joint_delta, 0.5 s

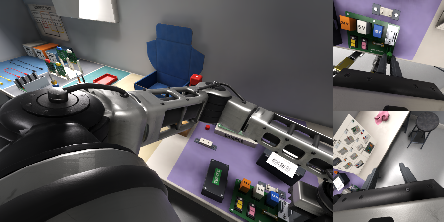R joints 127 86 -83 122 -95 106 53, 368 -408 1246, 55 -22 -81, -37 -93 1, 60. L joints 72 11 -88 88 -107 88 104, 415 -13 899, 0 0 -100, 46 -89 0, 12. Torso joints 461. Base. Head 57 40. Camera 86 71 1343, 42 64 -64, 84 -55 0

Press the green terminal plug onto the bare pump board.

L462492474466465457486488 B500500500
